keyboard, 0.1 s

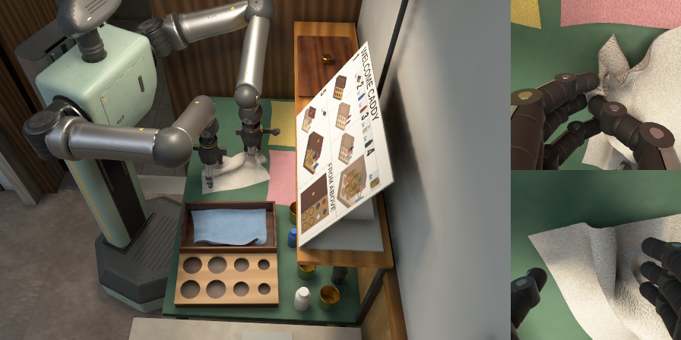R -155 1218 961, 0 100 2, 6 -2 100, 86, tips 0 -55 145, 23 48 146, 0 48 147, -23 49 147. L -13 1192 1043, 1 98 20, -8 20 -98, 0, tips 0 2 144, 23 -6 144, 0 -15 148, -23 2 143. Base. Camera 2065, 0 78 62, 100 0 0

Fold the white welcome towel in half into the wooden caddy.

R> r2 x4 thumb 0 4 0 L> a1 f5 s4
